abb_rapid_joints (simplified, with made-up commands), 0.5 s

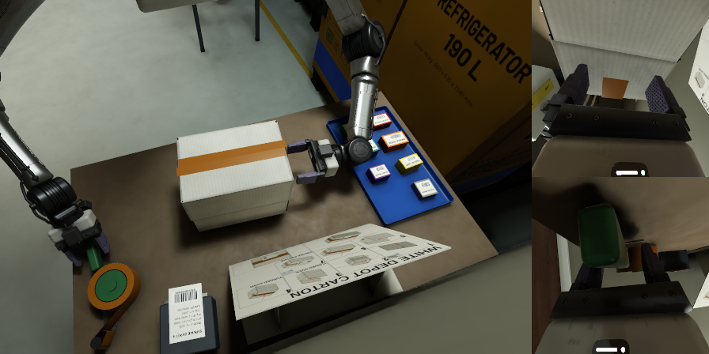R joints 17 61 -52 88 35 -22 33, 486 -446 40, 63 11 -77, -17 99 0, 60. L joints 26 35 -53 73 143 -69 -112, 449 132 125, -12 -99 0, 99 -12 0, 90. Torso joints 481. Base. Camera 820 -102 808, -46 18 -87, 33 94 2
T_ROB_R: MoveAbsJ [16.6,61.3,-52.4,87.8,34.9,-22.1,33.5], v10, fine, tool0;
T_ROB_R: g_MoveTo 59.9;
T_ROB_L: MoveAbsJ [26.4,35.2,-53.1,73.2,143.5,-69.0,-111.8], v10, fine, tool0;
T_ROB_L: g_MoveTo 89.7;
Set_torso [480.8];
Set_base [0.0,0.0,0.0];

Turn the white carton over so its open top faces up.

T_ROB_R: MoveAbsJ [19.5,72.7,-55.6,103.8,50.9,-28.2,30.1], v200, fine, tool0;
T_ROB_R: g_MoveTo 39.9;
T_ROB_L: MoveAbsJ [26.4,35.3,-53.0,73.3,143.5,-69.1,-111.8], v10, fine, tool0;
Set_base [0.0,-0.1,0.0];
